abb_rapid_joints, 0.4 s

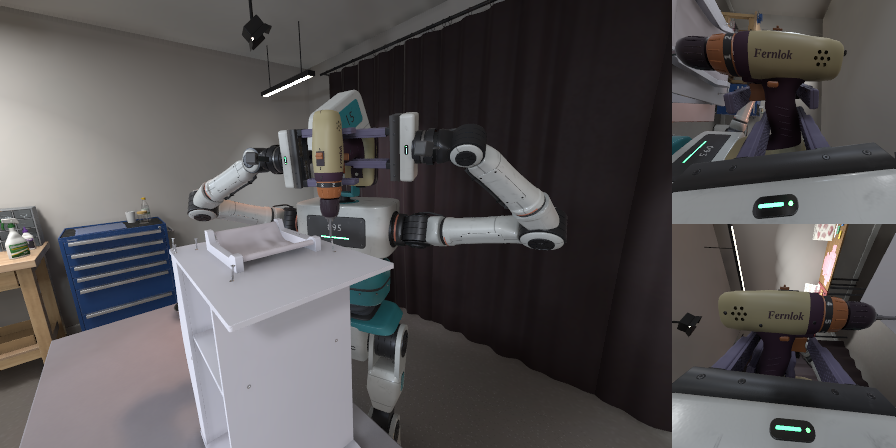R joints 109 29 -67 106 -63 24 96, 362 152 711, 6 100 0, -11 0 -99, 90. L joints 116 73 -72 110 -6 52 58, 322 112 729, 0 -100 3, 21 3 98, 47. Torso joints 401. Base. Camera 911 389 703, -87 -44 -22, -44 90 -3
T_ROB_R: MoveAbsJ [108.6,28.9,-67.4,106.5,-62.8,24.1,95.6], vmax, fine, tool0;
T_ROB_R: g_MoveTo 90.3;
T_ROB_L: MoveAbsJ [115.6,72.8,-71.6,110.1,-5.5,52.4,58.3], vmax, fine, tool0;
T_ROB_L: g_MoveTo 46.8;
Set_torso [401.0];
Set_base [0.0,0.0,0.0];

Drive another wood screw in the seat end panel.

T_ROB_R: MoveAbsJ [109.1,29.7,-68.6,107.7,-63.8,22.7,97.2], vmax, fine, tool0;
T_ROB_L: MoveAbsJ [115.2,73.2,-71.4,110.5,-5.3,52.3,57.6], vmax, fine, tool0;
T_ROB_L: g_MoveTo 37.0;
Set_base [-0.1,0.1,0.0];
